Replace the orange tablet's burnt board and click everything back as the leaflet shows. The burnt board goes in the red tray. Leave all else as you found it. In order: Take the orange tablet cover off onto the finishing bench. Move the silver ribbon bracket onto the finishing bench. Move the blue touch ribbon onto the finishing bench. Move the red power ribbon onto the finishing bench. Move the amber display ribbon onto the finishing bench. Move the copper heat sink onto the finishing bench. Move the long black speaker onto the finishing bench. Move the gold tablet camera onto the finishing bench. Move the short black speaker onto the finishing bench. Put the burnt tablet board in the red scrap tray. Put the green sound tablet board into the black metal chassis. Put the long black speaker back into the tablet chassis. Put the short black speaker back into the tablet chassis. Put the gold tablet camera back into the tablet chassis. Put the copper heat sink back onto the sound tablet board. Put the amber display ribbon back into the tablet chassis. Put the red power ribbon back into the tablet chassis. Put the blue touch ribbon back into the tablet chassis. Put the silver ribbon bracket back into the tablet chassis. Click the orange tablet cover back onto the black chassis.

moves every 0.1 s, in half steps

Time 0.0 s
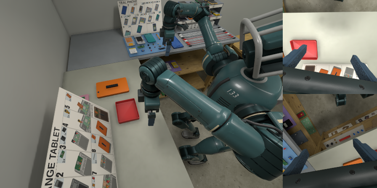C552 R536614427500600500504500400110e591580474 L509614320500600500504500400110e564572271

hold
B501499501
B502495504
B504490509
B507486513
B509481517
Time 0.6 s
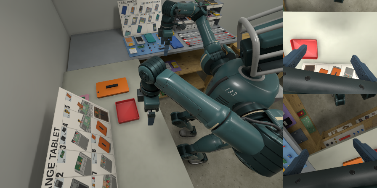C552 R533614428500600500506500400110e587580476 L508613320500600500506500400110e564572273

B511477520
B512473524
B514470527
B516468530
B517466532
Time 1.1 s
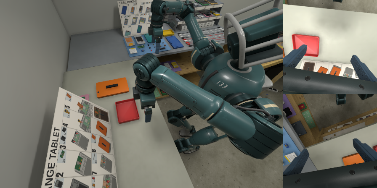C552 R519614433500600500515500401110e568580486 L504613324500600500515500401110e564572281

B518464533
B518462534
B518462534
B518463534
B518464533
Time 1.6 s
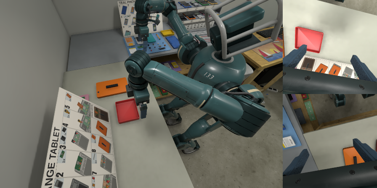C552 R499614438501600500527500404110e541580497 L498613327500600499527500404110e563572293

B518465532
B516466530
B515469528
B513472525
B512476522
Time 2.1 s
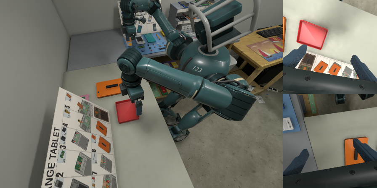C552 R481614440501600500538500407110e517580503 L492614330500600499538500407110e560572303

B509480518
B507484514
B505489510
B503494506
hold
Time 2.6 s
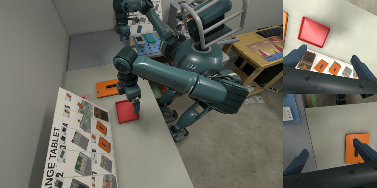C552 R473614441501600500542500409110e506580505 L489614331500600499542499409110e559572307

hold
hold
hold
R495506491500508500482e491504495 L510488519502494502460
R490514483500518500500e483508490 L521476541502486504460
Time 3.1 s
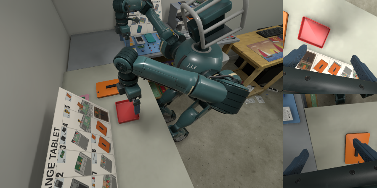C552 R473614440501600500540500408106e505580505 L490613332500600500544500410109e560571307

R487522476500530500500e478506483 L533462562503478506460
R483528470500536500500e476506481 L539454577503472506460
R480530465500538500500e477502477 L542448584503468506460
R480530465500538500500e481496474 L542448586505468507460
R480528465498538500500e485490474 L542448586505470507468
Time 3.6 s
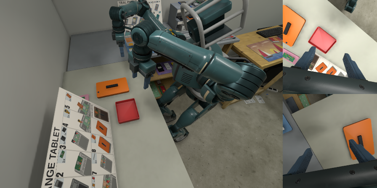C552 R469621432501600500510500400092e500580499 L500601352493600501565506424064e567561314

R482528466500540502500 L542450586505470507500
R480530467500540502500 L540456589505470509500
R480530465500538500500 L535468591505470509500
R480530465498538500500 L519492595503470506500
R482530466498538500500 L501520593503470506500
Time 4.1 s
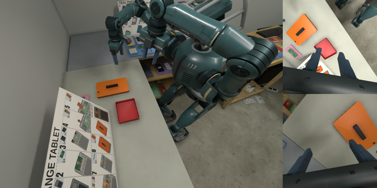C552 R464629423501600500474500403092e495578491 L509592376485599502582514445041e572552326

R480530467500538502500e479508471 L479550578505470507500e475498543
R480528465500538502500 L463572558505468509500
R480530465500538500500 L453586541505468509500
R482530466498538500500 L450590530505470509500
R482530466500538500500 L447590526505470507500e465510538
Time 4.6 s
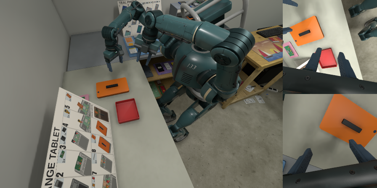C552 R459637414501600500442500419092e490579482 L500610391477597500593521471041e564553337

R480528465500540500500e480512467 L445592524505470509500e464510548
R480528465500540502500e477516469 L447592524505470509500
R480530467498538502500e484510468 L447592524505470509500
R482530466498538500500 L447590524503468508500e450532548
R482530466500538500500 L447590524503468508500e443542542
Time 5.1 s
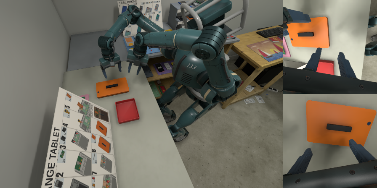C552 R454645405501600500417500445092e486581472 L486634397471596496596529499041e553558351

R480530465500538500500 L445592524505470509500e438552533
R480528467500538502500 L447588522505472509500e435562524
R483524472500532502500 L455574519503476508500e442562513
R488516478500522500500e490514481 L468556514501480506500e455554507
R495510489498512500500e491516493 L481530508e476532501
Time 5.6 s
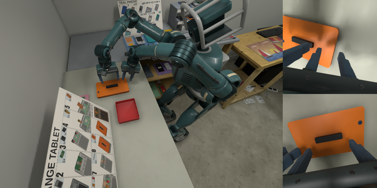C552 R449651397500600500404500472092e483583463 L474655403467594491591534523041e538573356

hold
hold
hold
R502518496 L491522489500498500500e487516490
R507538493 L484540480498496500500e476534483
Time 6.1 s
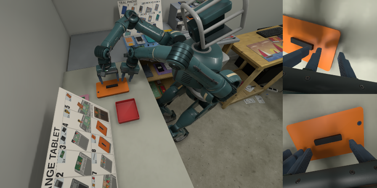C552 R449653396500600499403500474092e482584463 L472657402466594491590535524041e536575356

R507546491 L488536484e478532483
R507538493 L495520493e487520488
R506524497
R502514500
hold
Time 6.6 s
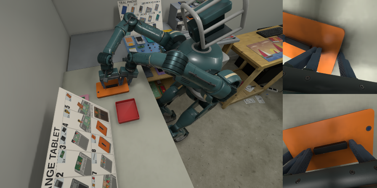C552 R451661395500600500403500474092e481587461 L471662400467594490590535525041e532580353

hold
R500500500502500500460
R500500500502500500460
R500500500500500500460
R502500500500498500460
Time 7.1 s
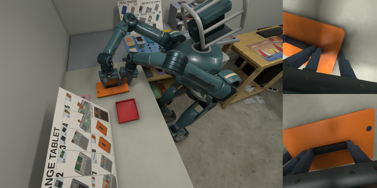C552 R450662395500600500403500474079e481587461 L471662400467594490590535525041e532580353

R502500500500498500490
R502500500498500500490
R502500500500500500490
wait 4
L496502498
L494502497e493512493
R504500500 L490502497e489518489
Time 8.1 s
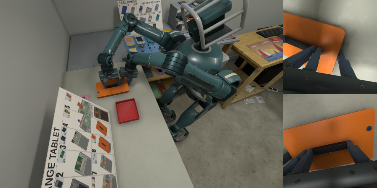C552 R451662395500600500403500474079e481587461 L471662400467594490590534525042e532581352

L489502495e491516489
R504496500500500496500 L491506495e493512493
R504492500503500494500 L491508495e493512493
R506490501503500492500 Le494510497
R506490501503500488500 L493510495
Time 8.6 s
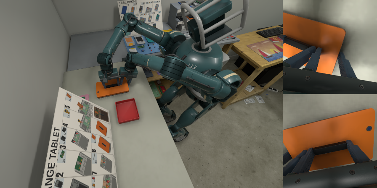C552 R450661395500600501403501474079e481587460 L470662400467594490591534525042e530584350

R506488501
R506486501501500488500
hold
R506488501503500492500 L497510496
R506492501500500500500 L504508498
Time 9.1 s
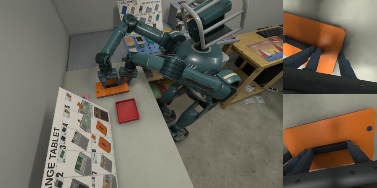C552 R450661395503600501404503474079e480588460 L470662400466594490590535525042e531584350

R504494498499500506500 L516504500e499502494
R502496500499500506500 L535500508e503494490
R498494500 L557496515e511480495
R498490500 L566488520e518468500
R500486500 L564484518e520468502
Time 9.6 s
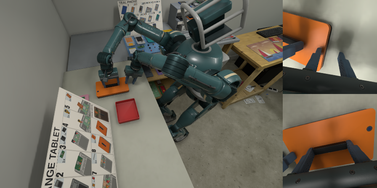C552 R450660395500600501403500474079e481586461 L480661403466594490590535525041e533580349

R502484500 L553482514
R500484500 L537482510
R500490500 L517488506
hold
L500500500
